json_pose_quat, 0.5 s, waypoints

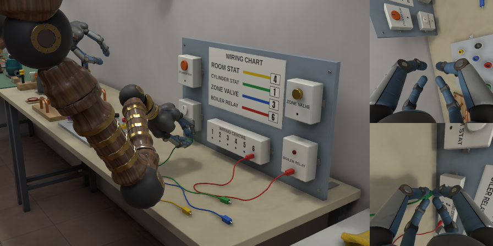R 689 135 97, 76 -1 -64, 44 -72 54, 18, tips 0 -20 179, 17 0 176, 0 17 176, -21 2 179. L 564 553 349, 72 -23 -65, -65 -53 -54, 38, tips 0 29 179, 29 0 179, 0 -28 179, -29 0 179. Base. Camera -176 -1100 632, 54 78 -30, 82 -57 -1
{"right": {"position": [0.689, 0.135, 0.097], "rotation": [0.162, 0.841, 0.338, 0.389], "gripper": 0.018, "thumb": [0.000, -0.020, 0.179], "index": [0.017, 0.000, 0.176], "middle": [0.000, 0.017, 0.176], "ring": [-0.021, 0.002, 0.179]}, "left": {"position": [0.564, 0.553, 0.349], "rotation": [0.100, -0.777, 0.472, -0.404], "gripper": 0.038, "thumb": [0.000, 0.029, 0.179], "index": [0.029, 0.000, 0.179], "middle": [0.000, -0.028, 0.179], "ring": [-0.029, 0.000, 0.179]}, "base": [0.000, 0.000, 0.000]}

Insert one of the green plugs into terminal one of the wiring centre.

{"right": {"position": [0.736, 0.124, 0.092], "rotation": [0.178, 0.854, 0.306, 0.382], "gripper": 0.015, "thumb": [0.000, -0.018, 0.177], "ring": [-0.016, -0.002, 0.176]}, "left": {"position": [0.563, 0.553, 0.349], "thumb": [0.000, 0.029, 0.178], "index": [0.028, 0.001, 0.179], "ring": [-0.029, 0.000, 0.178]}}
